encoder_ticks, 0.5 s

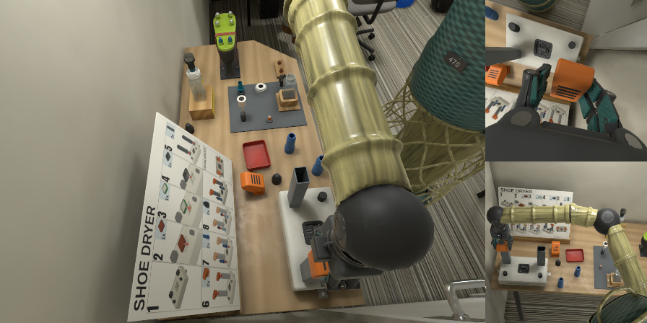R joints 106 -4 77 73 -69 -82 -89, 732 298 267, -3 0 -100, 31 95 0, 62. Torso joints 671. Base. Camera 878 317 754, -13 -49 -86, -93 36 -7
3253,2004,2928,2875,1264,1111,1038,62,671,0,0,2048

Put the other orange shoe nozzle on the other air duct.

3286,2038,2952,2889,1284,1074,1024,62,670,0,0,2048
